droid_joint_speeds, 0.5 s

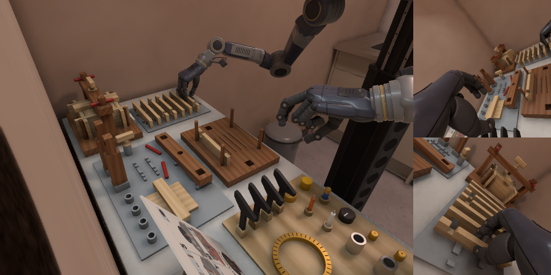R joints 81 35 -61 87 56 -61 -33, 516 -400 44, 20 4 -98, 95 22 20, 8, tips 15 35 125, 25 57 126, 7 58 125, -10 41 65, -21 40 58. L joints 81 60 -68 114 94 -60 -25, 463 206 255, 33 -34 -88, -61 63 -47, 46, tips 15 -16 124, 24 -78 125, 6 -78 125, -10 -40 66, -22 -39 60. Torso joints 586. Base. Camera 788 543 549, -29 -75 -59, -93 36 0

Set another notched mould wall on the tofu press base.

[-0.02, 0.07, 0.04, 0.22, -0.05, -0.17, 0.23, 1.00, 0.002, 0.011, -0.006, -0.002, -0.006, -0.004, -0.002, -0.005, -0.003, 0.000, 0.000, -0.008, 0.001, 0.000, -0.006, 0.00, 0.00, 0.00, 0.00, 0.00, 0.00, 0.00, 0.51, 0.000, 0.000, 0.000, 0.000, 0.000, 0.000, 0.000, 0.000, 0.000, 0.000, 0.000, 0.000, 0.000, 0.000, 0.000, 0.000, 0.000, 0.000, 0.000]
